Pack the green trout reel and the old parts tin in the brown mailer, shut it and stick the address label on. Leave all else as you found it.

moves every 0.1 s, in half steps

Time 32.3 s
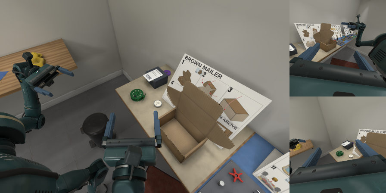C550 R488577304501506600600496500110e503636210 L411591350592507461460503408110e339653343

hold
B505499497
B518497489
B534495479
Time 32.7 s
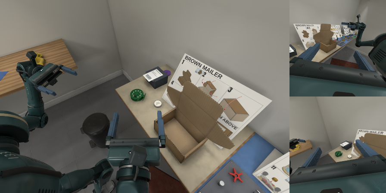C550 R493576304503506600600496497110e505636210 L417590352591506459458504409110e343653345

B545493472
B546492472
B539493477
B524496485
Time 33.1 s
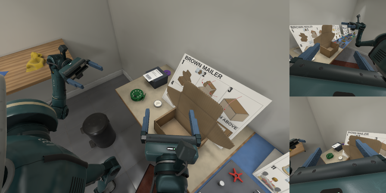C550 R513577305510506599599497491110e519636210 L440591358588507452452503412110e368653358

hold
hold
hold
hold
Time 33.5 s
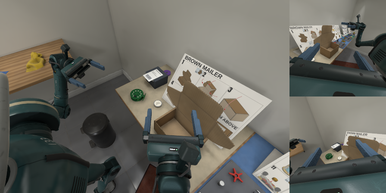C550 R514577305511506599599496489110e520636210 L443591359587507451451503413110e370653359

hold
hold
L520532520503492512500
L541564542504482526500
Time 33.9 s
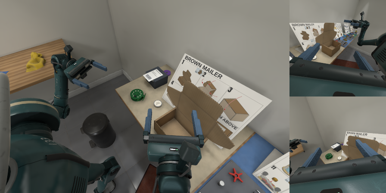C550 R514577305511506599599496489110e520636210 L444593360588510454453502412110e369652359

L548576549504478530500
L548576549506478531500
L546576549506478531500
L544576550506478531500
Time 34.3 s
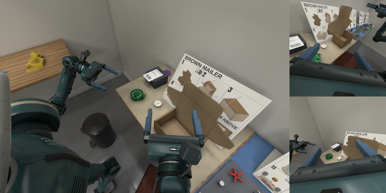C550 R515577305511506599599496489110e520636210 L456612372589535470470496405110e365649361

L542580549505478533500
L541578546506478531500
L541578546506478531500
L540578548506478531500e511472531
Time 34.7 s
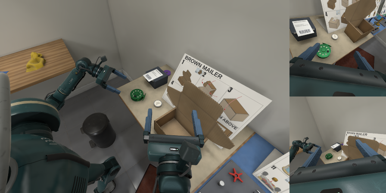C550 R515577305511506599599496489110e520636210 L464627381583554483483495402110e363643366

L540578548506478531500e521476531
L538576547506478531500e531480529
L536578546506478531500e541486527
L534572543507478529500e548494521
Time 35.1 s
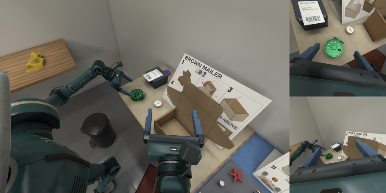C550 R515577305511506599599496489110e520636210 L473647392567574500502498400110e370639372

L521544527505486518500e532498512
hold
hold
L500498500500500500500
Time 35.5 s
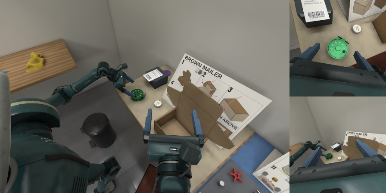C550 R515577305511506599599496489110e520636210 L475650394563578504506500400110e374638374

hold
L503504499
L508524497
L513544495
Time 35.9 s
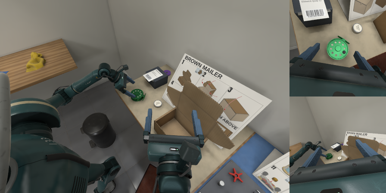C550 R515577305511506599599496489110e520636210 L476654393563578504506500400110e374639373

L515548496
L516544498
L516540498
L513532499
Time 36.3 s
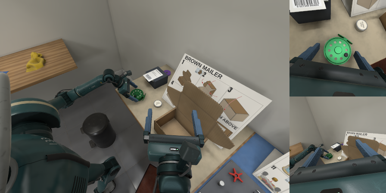C550 R515577305511506599599496489110e520636210 L479662393563578504506500400110e376643371

L509518500
hold
hold
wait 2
L500500500500500500460
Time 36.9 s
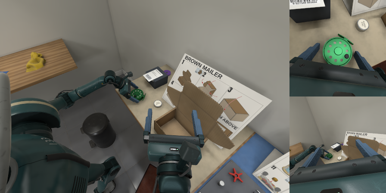C550 R515577305511506599599496489110e520636210 L480664393563578504506500400110e377644370

L500500500500500500460
L500500500500500500460
L500500500500500500460
L500500500500500500460
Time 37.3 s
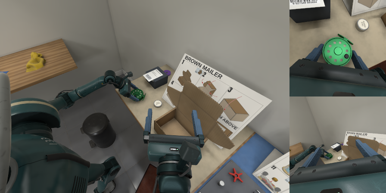C550 R515577305511506599599496489110e520636210 L480664393563578504506500400087e377644370

L500500500500500500490
R504502500498500499500 L500496500500500500490
R523514497488494497500 L502472496500502500490
R543526492477488492500 L507442488500504500500
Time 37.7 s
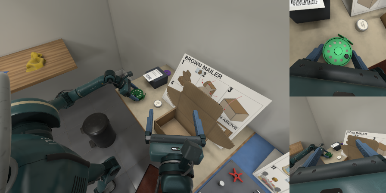C550 R517578305509510599599495491110e521635209 L480662393563578503505500400086e377643371

R553530488474486491500 L523434467500512500500
R553530488474486491500 L539438445500522500500e553494514
R553532488474486491500 L547442433500528500500e565496511
R553532488474486491500 L549446428500530500500e570492509
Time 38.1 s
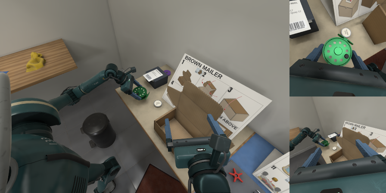C550 R527584303501526596599488502110e524628204 L486650384563578496494500400086e388641375

R553532488471486492500 L553452425500530500500e574492506
R556532487471486492500 L553458423498530499500e578492501
R556532487474486491500 L556466422498530499500
R554532486474488491500 L558470418501532498500
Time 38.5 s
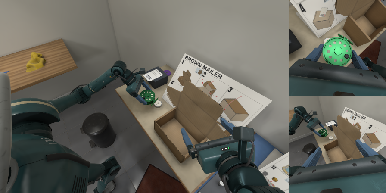C550 R540592300493548587597483518110e527622205 L499639365559578480469500405086e404639375

R551532487474488491500 L558474418501532498500
R551532487472486490500 L556476417500530500500
R551532487472486490500 L556480417500530500500e579488474
R552532486472488490500 L558484416498530499500
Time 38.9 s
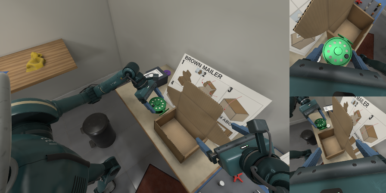C550 R550598297489564576594481530110e530614209 L510635350554578469450500414086e422635371

R552534486474488491500 L558490418498530499500
R554534486474486491500 L558494416500532500500
R554532486472486490500 L558500416501532498500
R552532486472488490500 L558504418499530497500
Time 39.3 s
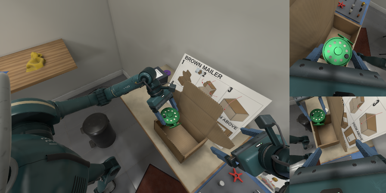C550 R563606294486580558588483545110e532607216 L524633329544578455429500430086e438631363

R552532486472488490500 L557506416498530499500e567480446
R550530485475488491500 L554506421500528500500e563476445
R530518491485492494500 L533504453501516498500e537484466
R510504498 L511500485
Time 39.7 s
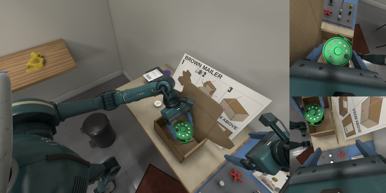C550 R573612291487589543583486555110e532600223 L535635314534578448416500445086e450626353

hold
R500500500 L499498502500500500500
L499500502
hold
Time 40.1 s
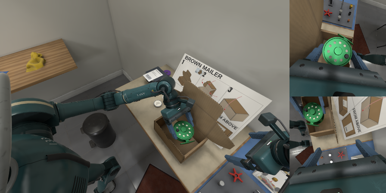C550 R573612291487590542582486555110e532599223 L535635314535578448416500445086e450626353

hold
hold
R498500499 L499500502
hold
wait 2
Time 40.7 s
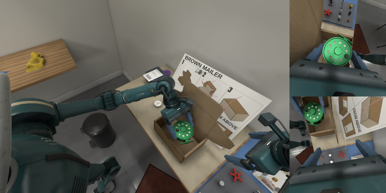C550 R572612291487590542583486555110e532600223 L535635314535578448416500445086e450626353

R500500500500500500460 L507522510500502500500
R500500500500500500460 L512548516
R499500502500500500460 L510572513497502501500
R499500502500500500460 L505582504
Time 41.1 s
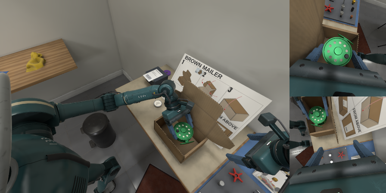C550 R572612291487590542583486555091e532600223 L536644316534578447416500446086e448629353

R500500500500500500460 L500588500
R500500500500500500463 L500584500
L500562500
L500540500
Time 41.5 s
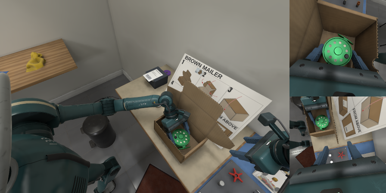C550 R572612291487590542583486555060e532600223 L536660316533578446416499446086e445636351

L500516500
L500504500
hold
hold
L500502500500500500510
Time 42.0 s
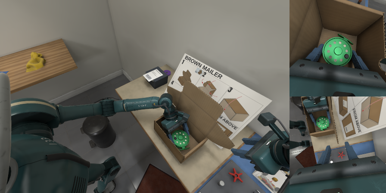C550 R572612291487590542583486555045e532600223 L536664316534578447416500446086e445637351

L500502500500500500507
hold
hold
L500478500e505496498
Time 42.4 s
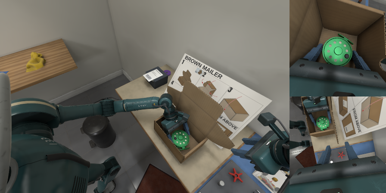C550 R572612291487590542583486555045e532600223 L536664316534578447416500446093e444637351

L498440499e512482503
L498414499e516468509
L497406501e519462511
L492418503501492503500
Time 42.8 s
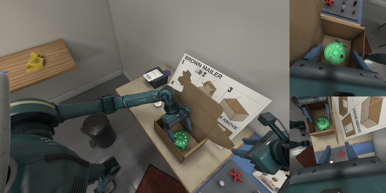C550 R572612291487590542583486555045e532600223 L536651316534578447416500446093e447631352

L482432507500480504500
L473448512502470505500
L468454514502464505500
L468460519499462506500
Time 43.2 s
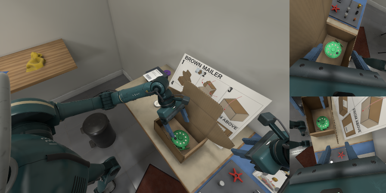C550 R572612291487590542583486555045e532600223 L531635318542579456429498430093e445629357

L467470525499464506500
L470478533501464507500
L471488542501464507500e480506515
L470496548501464507500
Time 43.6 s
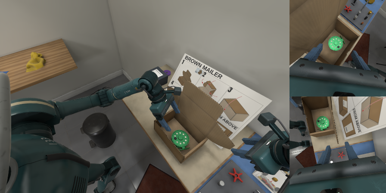C550 R572612291487590543583486555045e532600223 L524630326549582469451496413093e440630361

L472504553501464507500
L473508558501464507500
L472510560499464506500
L472512560499464506500
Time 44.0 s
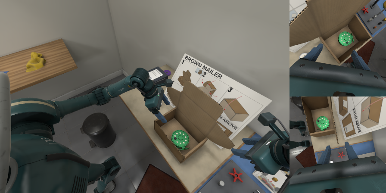C550 R572612291487590543583486555045e532600223 L518631338551584483477494403093e434631366

L474514559501464507500
L477518558501462507500
L480522555502462505500e471494522
L484530552501464507500e473494521
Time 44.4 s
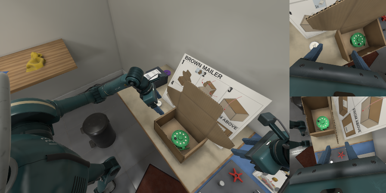C550 R572612291487590542583486555045e532600223 L513635350550587498505495400093e428631370

L487534551501464507500e480504511
L489540550501464507500
L493546547501464507500
L495550546502464505500e485498509
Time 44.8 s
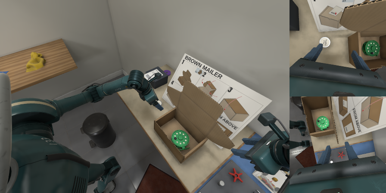C550 R572612291487590542583486555045e532600223 L510643361544589512532496405093e424633372

L498554545502464505500e488496508
L498554545501462507500
L499556543499462506500
L499542532500472504500e500500500
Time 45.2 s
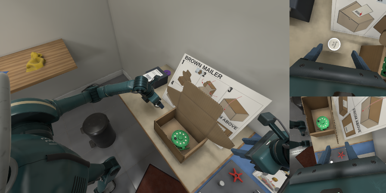C550 R572612291487590542583486555045e532600223 L510655371535591524558499418093e423634372

L500520515
hold
hold
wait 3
L501498498
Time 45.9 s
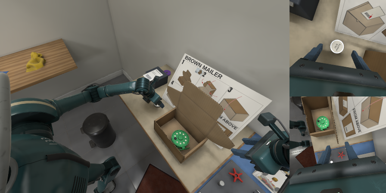C550 R572612291487590542583486555045e532600223 L510658373533591526562500421093e422633372

hold
hold
hold
L504520506500498500481
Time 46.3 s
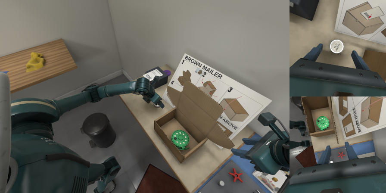C550 R572612291487590542583486555045e532600223 L510658373533591526562500421093e423633372

L510538511
L512542512
L509530508
L505518504
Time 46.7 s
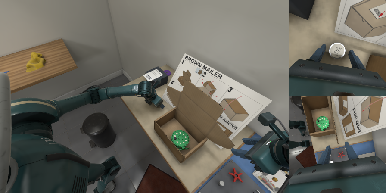C550 R572612291487590542583486555045e532600223 L512665375532591526562500422074e423635371

hold
hold
hold
L500500500500500500494
hold
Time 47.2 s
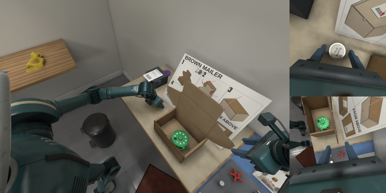C550 R572612291487590542583486555045e532600223 L512666375532591526562500422069e422635371

L500500500500500500494
hold
L500500500500500500494
hold
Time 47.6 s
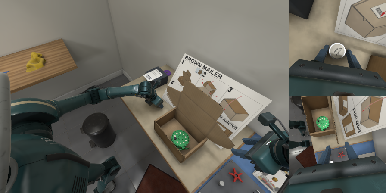C550 R572612291487590542583486555045e532600223 L512666375532591526562500422057e422635371

L500500500500500500494
hold
L500500500500500500494
hold
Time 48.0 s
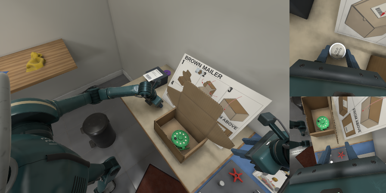C550 R572612291487590542583486555045e532600223 L512666375532591526562500422050e422635371

L500500500500500500494
hold
L501482498
L501452494500496500500
L503428479500488500500e528468506
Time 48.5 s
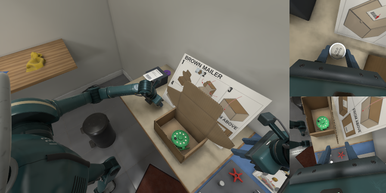C550 R572612292487590542583486555045e532600223 L512662375532591526563500423050e424634371

L506424461500476500500e541448507
L510426448500466500500e552432505
L512430442500462500500e558426497
L517436436499462502500e565424485
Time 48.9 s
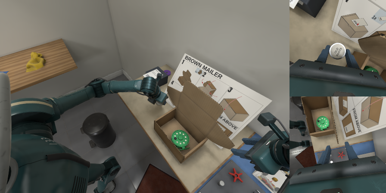C550 R572612291487590542583486555045e532600223 L514647366527591532577500436050e434621372

L525444432499462502500e571420472
L532458427499460502500e573424458
L539474421498462499500e572426446
L547488413498462499500e570436430
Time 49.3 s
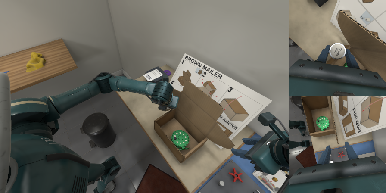C550 R572612291487590542583486555045e532600223 L520637351516591539592501461050e449604363

L550500411500462500500e572444411
L537504431500470500500e552456427
L517502466
hold
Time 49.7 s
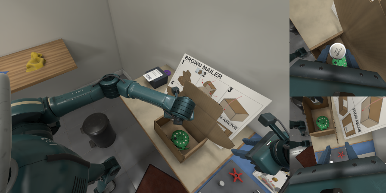C550 R572612291487590543583486555045e532600223 L529636335506591542599501485050e460595349

hold
hold
L502500501500500500500
L501504503500498500500
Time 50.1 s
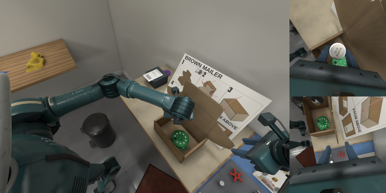C550 R572612291487590542583486555045e532600223 L529636335506591541599500484050e460595349

L503520508500486500500e506500492
L504542511500474500500e509506484
L503566508500478500500e506522487
L503584503
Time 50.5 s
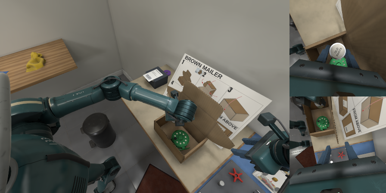C550 R572612291487590542583486555045e532600223 L529645337501591542600500498050e461597347

L501590503500498500500
L500588500
L500566500
L501542498
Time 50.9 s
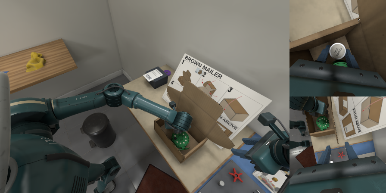C550 R572612291487590542583486555045e532600222 L529663337500591542600500499050e461606345

L500518500
hold
hold
L500500500
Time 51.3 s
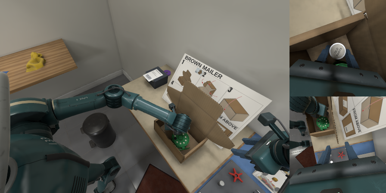C550 R572612291487590542583486555045e532600222 L529665337501591542600500498050e461607345

L500500500500500500512
hold
hold
hold
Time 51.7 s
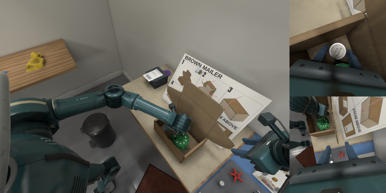C550 R572612291487590542583486555045e532600223 L529665337501591542600500498062e461607345

L500494500
L500460500
L500424500
L498408499
